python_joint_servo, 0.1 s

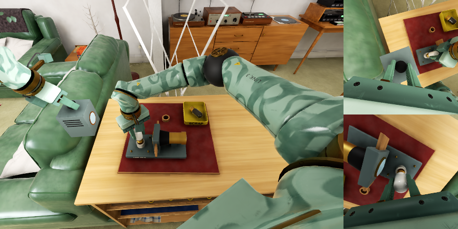R joints 86 22 -108 79 -117 82 -152, 503 -124 932, -1 -1 -100, -13 99 -1, 31. L joints 81 15 -67 62 -131 92 -45, 621 47 1088, 21 -37 -91, -86 -50 0, 29. Torso joints 414. Base. Head -32 47. Camera 110 -42 1451, 58 -36 -73, -53 -85 0
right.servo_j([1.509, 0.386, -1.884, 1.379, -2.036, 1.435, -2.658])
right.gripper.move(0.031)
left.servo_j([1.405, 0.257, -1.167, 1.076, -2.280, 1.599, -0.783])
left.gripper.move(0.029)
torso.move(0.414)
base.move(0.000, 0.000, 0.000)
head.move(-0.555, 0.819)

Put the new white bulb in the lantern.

right.servo_j([1.490, 0.380, -1.887, 1.366, -2.042, 1.418, -2.652])
right.gripper.move(0.027)
left.servo_j([1.406, 0.257, -1.166, 1.078, -2.280, 1.600, -0.782])
left.gripper.move(0.019)
